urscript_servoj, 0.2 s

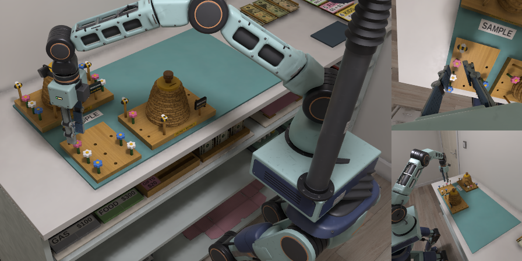R joints -35 53 20 60 -17 70 23, 490 447 106, 0 0 -100, 50 -87 0, 36. Torso joints 314. Base. Camera -430 917 1021, 52 -53 -67, -68 -73 5
servoj([-0.6038, 0.9277, 0.3405, 1.0451, -0.2910, 1.2134, 0.3938])
rq_move(189)
set_torso([0.314])
set_base([0.000, 0.000, 0.0000])

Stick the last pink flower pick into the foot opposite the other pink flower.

servoj([-0.6028, 0.9456, 0.3349, 1.0642, -0.2943, 1.1765, 0.3965])
set_base([0.000, 0.000, -0.0003])
